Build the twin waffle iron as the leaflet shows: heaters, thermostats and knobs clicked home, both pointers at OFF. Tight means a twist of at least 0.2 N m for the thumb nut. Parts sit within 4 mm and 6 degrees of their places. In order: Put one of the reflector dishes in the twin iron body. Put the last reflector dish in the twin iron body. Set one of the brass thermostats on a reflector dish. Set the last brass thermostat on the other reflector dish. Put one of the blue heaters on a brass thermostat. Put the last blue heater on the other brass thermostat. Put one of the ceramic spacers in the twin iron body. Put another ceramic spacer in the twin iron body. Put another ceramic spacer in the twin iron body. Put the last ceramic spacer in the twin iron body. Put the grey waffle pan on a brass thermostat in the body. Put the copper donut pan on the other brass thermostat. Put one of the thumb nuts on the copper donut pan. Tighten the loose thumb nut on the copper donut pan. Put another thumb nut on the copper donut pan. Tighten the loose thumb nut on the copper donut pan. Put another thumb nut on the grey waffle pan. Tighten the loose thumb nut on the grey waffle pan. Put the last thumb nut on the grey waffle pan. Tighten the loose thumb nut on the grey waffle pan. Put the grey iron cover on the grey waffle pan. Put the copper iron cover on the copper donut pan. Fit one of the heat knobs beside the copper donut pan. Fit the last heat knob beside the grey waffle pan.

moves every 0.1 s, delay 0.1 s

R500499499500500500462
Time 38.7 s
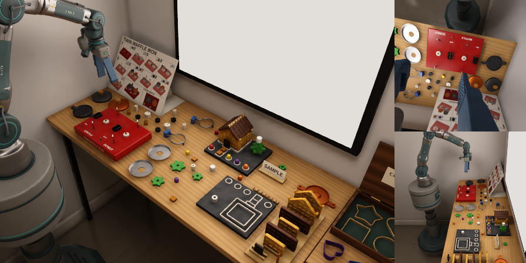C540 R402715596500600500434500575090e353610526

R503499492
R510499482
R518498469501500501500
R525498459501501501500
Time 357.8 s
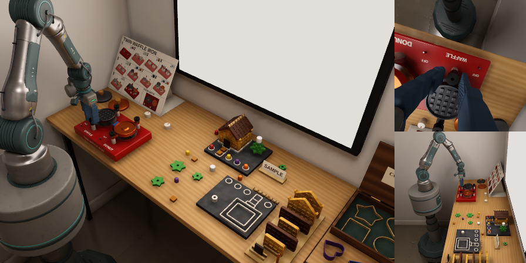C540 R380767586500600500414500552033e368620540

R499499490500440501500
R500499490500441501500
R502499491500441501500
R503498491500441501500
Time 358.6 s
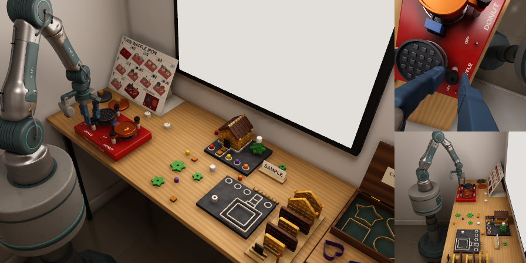C540 R382767581500600500453500412033e369619538

R501500501
R499499499500504500500
R498499500501520500500
R496499501501539499500
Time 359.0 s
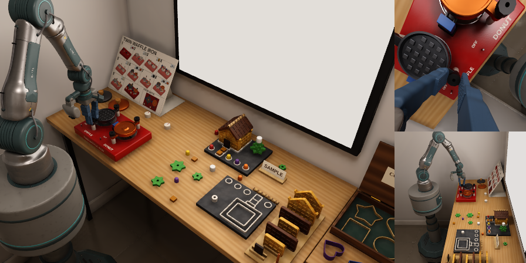C540 R382768581500600499455499411025e370619539

R496499502501550499500
R496499503501552499500
R497499504501552499500
R498499504501552499500
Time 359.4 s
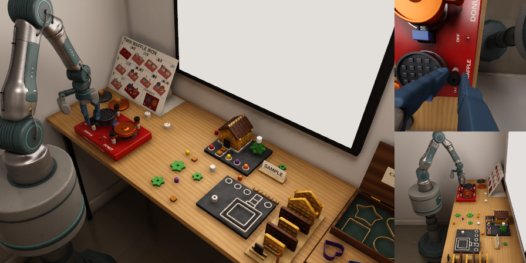C540 R381768583500600499409499459025e369620539

R499499505501552499500
R500499504500550499500
R501499503500534499500
hold
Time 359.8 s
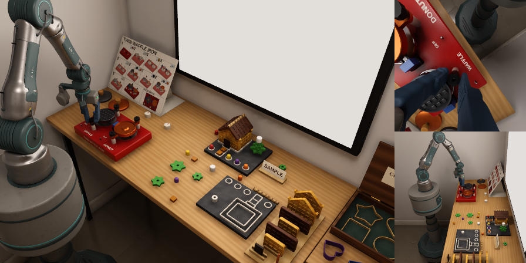C540 R381768585499600499403500526025e369621540

hold
hold
R500499500501512499500
R500499501501523499500
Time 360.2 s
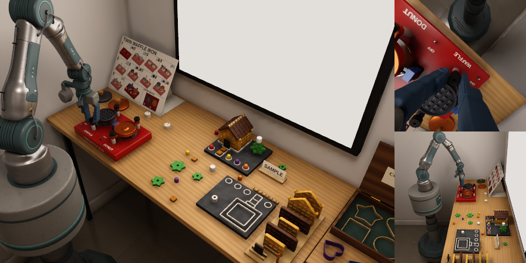C540 R381768585499600499405500532024e369621540

R500499501500520499500
hold
hold
hold
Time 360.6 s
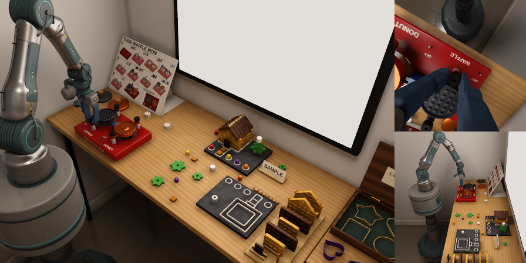C540 R381768586500600500413500550024e369621541

R500499500500502500510
R500499500500502500509
hold
hold
hold
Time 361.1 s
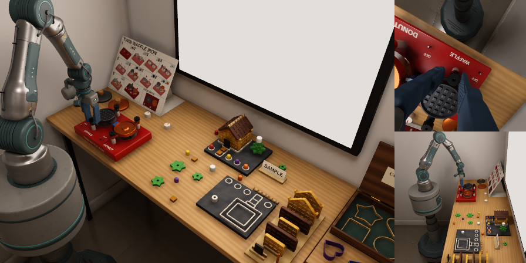C540 R381768586500600499414500551033e369621541

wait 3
R498498499
R497496500
R498487500
R499478503501498500500
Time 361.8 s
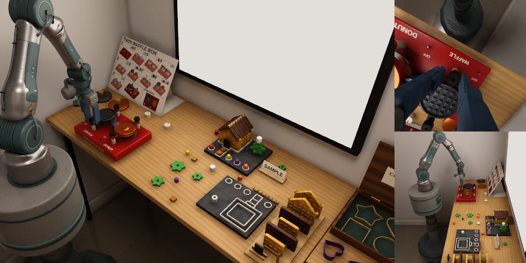C540 R380767586500600499414500552033e368620540

R498477519501493500500
R495483537500488500500
R494491552499483500500
R494496555500480500500
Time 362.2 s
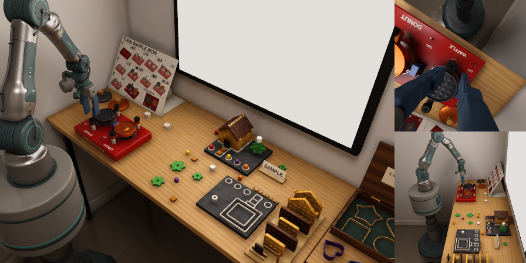C540 R379759596500600500409500542033e366621542

R494498554501477500500
R494499553501476500500
R494499554501475500500
R494499554501475500500
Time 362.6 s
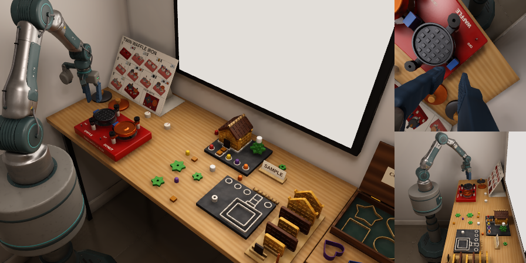C540 R377759619500600499401500511033e365630553

R493499554501474501500
R493499554501474501500
R494500554501475500500
R494502553501476500500
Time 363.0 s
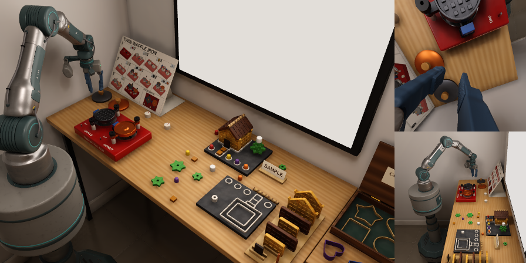C540 R375759641500600499403500475033e364643565

R494510550501478500500
R495519544501480500500
R496526531501484500500
R498528517501488500500
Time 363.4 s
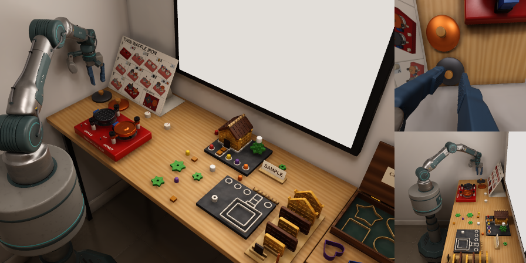C540 R373765661500600499415500447033e363663576

R499524507501492500500
R500518501501495500500
R500509500
hold
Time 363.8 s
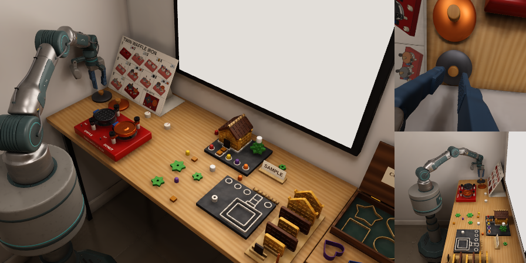C540 R372774665500600499422500438033e363669579

hold
hold
hold
R501503499501500500500
R502509500
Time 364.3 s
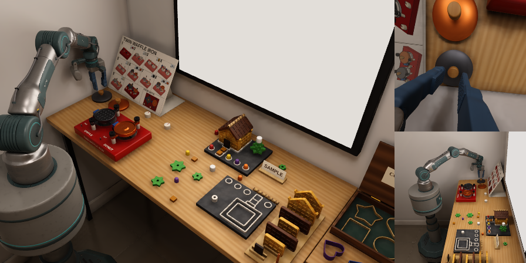C540 R372774665500600500421500438033e363669579

R502515499
R501517499
R500516498
R500511499
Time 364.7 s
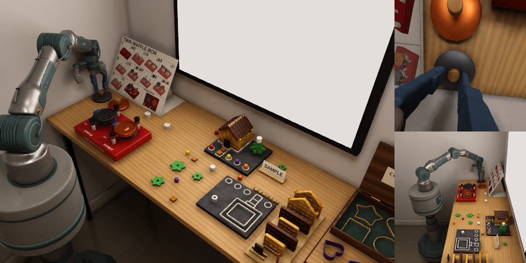C540 R373781665500600500421500438033e364674580

R500505499
hold
hold
R499498498500500500479
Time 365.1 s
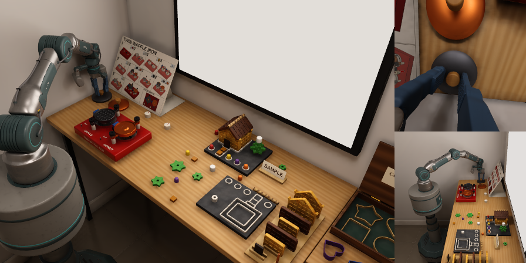C540 R373784665500600500421500438033e364675581

hold
hold
hold
hold
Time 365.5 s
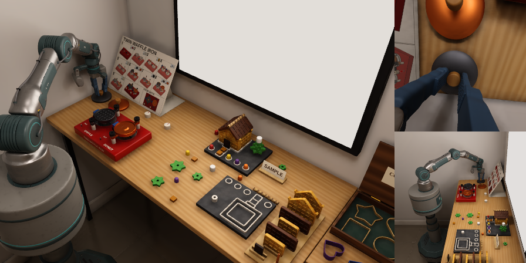C540 R373784665500600500421500438026e363675581

hold
R500498498501500500500
hold
hold
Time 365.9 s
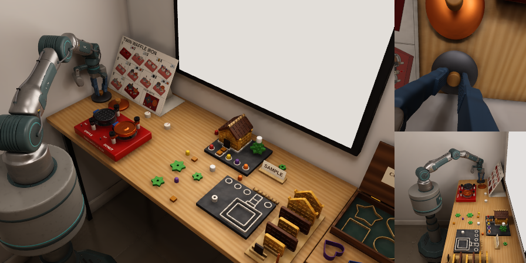C540 R373784665500600500421500438026e364675581

hold
R500487499
R500474498
R501457496
R503448490
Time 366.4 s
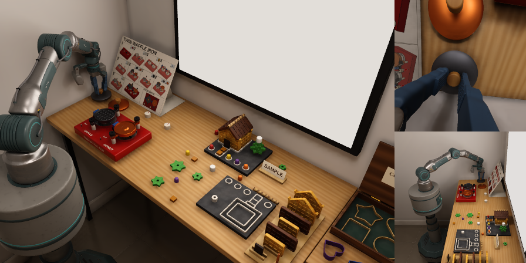C540 R373778665500600501421500438026e363669579

R506446480
R509452469
R512462459
R514470453
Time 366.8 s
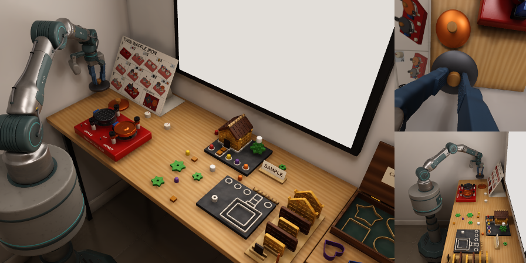C540 R375759656500600501422501438026e365649569

R516480448
R516487445499500501500
R516493444
R516496444
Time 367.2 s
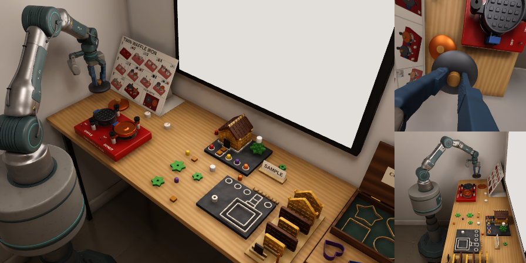C540 R381752636499600501421500438026e368633556

R517497444
R516498444
R516499446
R515500449
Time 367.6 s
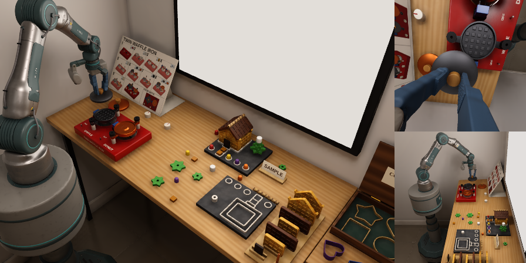C540 R388752614499600501421500438026e370623543

R513502456499501500500
R510503463
R507506476499500500500
R504507486
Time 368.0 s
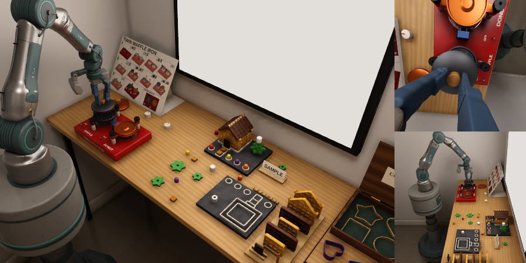C540 R393754597499600501421499439026e372619537

R501505494
hold
hold
hold
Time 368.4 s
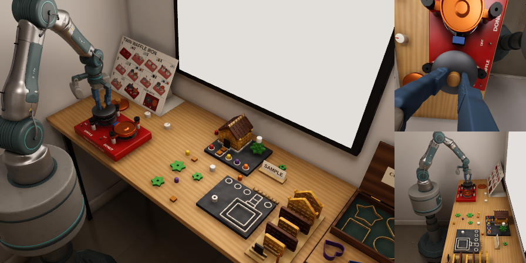C540 R393756595499600500421499438026e373619537

hold
R501502499500500499500
R500507499
R500510499
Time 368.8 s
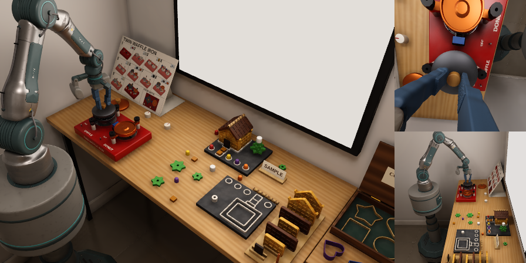C540 R393757595499600500421499438026e373620538

R500509499
R500506498
R500504498
R500503498
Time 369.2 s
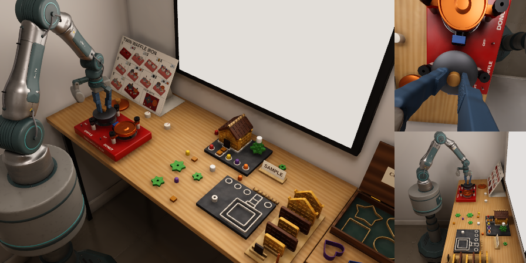C540 R393761595499600500421499438026e374622541

R500503499
R500501499
hold
hold
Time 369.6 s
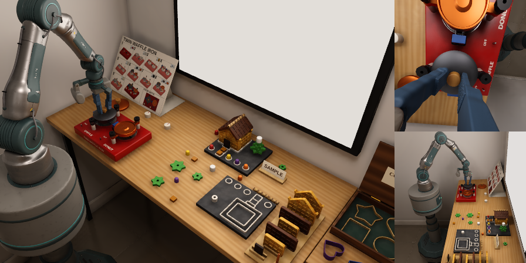C540 R393762595499600500421499438026e374622541

R500499498500500500510
R500499498500500500509
hold
R500499499
hold
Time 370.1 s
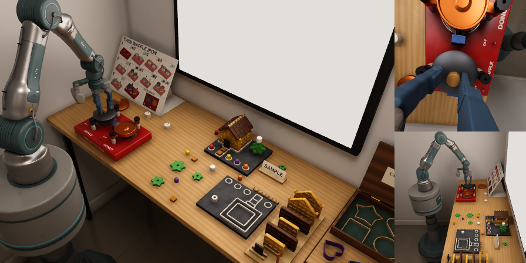C540 R393762595499600499421499438035e374622542

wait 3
R499498498
R498496497
R498487497
R499478501
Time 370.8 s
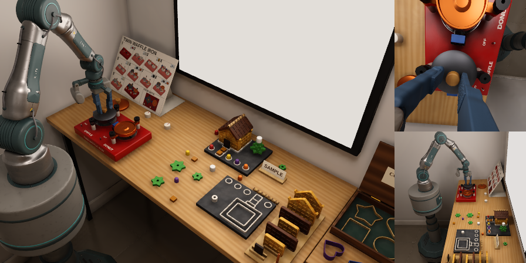C540 R393761595499600499421499438035e373621540

R502475517
R504481535
R506489549
R506495552
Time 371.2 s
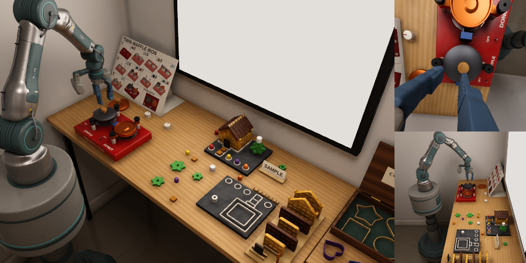C540 R394753607499600499421499438035e373623543

R506498553
R506501552501500499500
R506507552
R506514549
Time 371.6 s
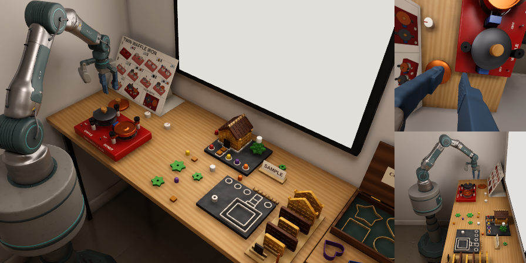C540 R397754629500600499421499438035e375635555

R506524542
R505532533
R503534521
R501532512
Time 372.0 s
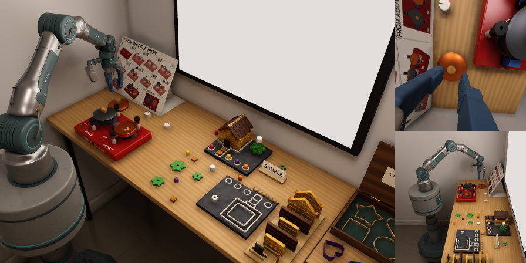C540 R399766644500600499421499438035e377650567

R500524504
R500517500
R500508499
hold
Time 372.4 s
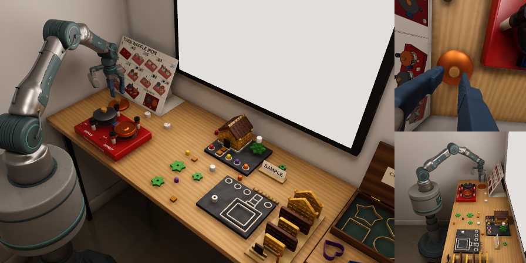C540 R399774645500600499421500438035e377655570

hold
hold
R500504499
R500510499501500500500
R500516499
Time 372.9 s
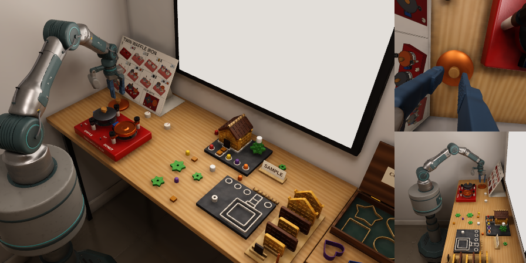C540 R399776645500600500421500438035e378656571

R500518498
R500516498
R500512499
hold
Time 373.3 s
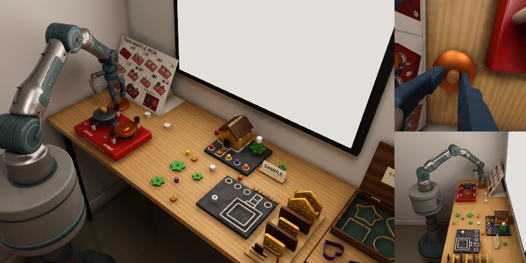C540 R399783645500600500421500438035e378660572

R500501499
hold
R500498498500499500477
hold
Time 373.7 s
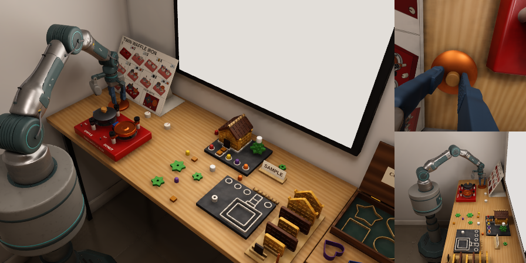C540 R399784645500600500422500438035e378661573

hold
hold
hold
hold
